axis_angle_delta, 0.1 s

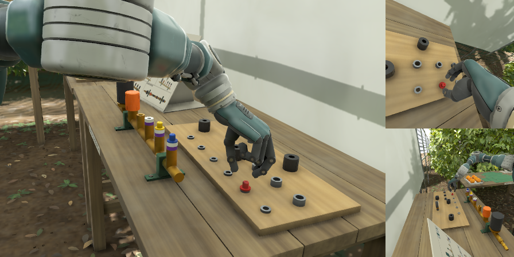R 498 -343 68, -1 0 -100, 72 -70 -1, 27, tips 15 25 124, 24 68 126, 6 68 125, -10 41 66, -21 39 59. Base. Camera 94 -815 369, 48 81 -34, 87 -49 4

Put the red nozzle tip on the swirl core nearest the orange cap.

position: 0.1 -0.1 -1.2; rotation: 0.02 -0.23 0.97 1.6; gripper: 2.7; thumb: 0.0 0.0 0.0; index: 0.0 0.0 0.0; middle: 0.0 0.0 0.0; ring: 0.0 0.0 -0.1; little: 0.0 0.0 0.0
base: 0.0 0.0 0.0
